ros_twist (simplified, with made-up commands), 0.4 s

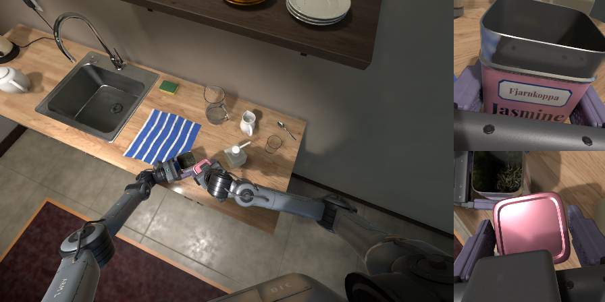R 432 21 164, 55 22 -81, 37 -93 0, 83. L 509 85 52, 17 -97 -17, -99 -17 0, 79. Base. Camera 214 -15 881, 35 -10 -93, -28 -96 0

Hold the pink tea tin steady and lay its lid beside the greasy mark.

right_twist: {linear: {x: -0.139, y: -0.128, z: -0.115}, angular: {x: 0.01, y: 0.01, z: 0.60}}
right_gripper: {position: 0.068}
left_twist: {linear: {x: 0.000, y: 0.000, z: 0.000}, angular: {x: 0.00, y: 0.00, z: 0.00}}
left_gripper: {position: 0.065}
cmd_vel: {linear: {x: 0.000, y: 0.000}, angular: {z: 0.000}}
